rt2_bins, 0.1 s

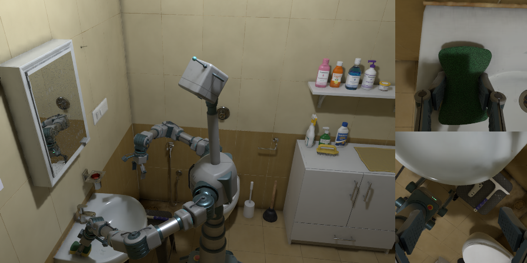R 454 -73 1036, 12 12 -99, 70 -71 0, 96. L 660 309 824, 51 1 -86, 1 -100 -1, 44. Base. Camera -68 1339 2162, 11 -86 -50, -99 -13 1

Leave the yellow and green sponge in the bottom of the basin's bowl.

0 128 128 128 128 128 128 0 127 127 132 128 128 128 141 128 128 128
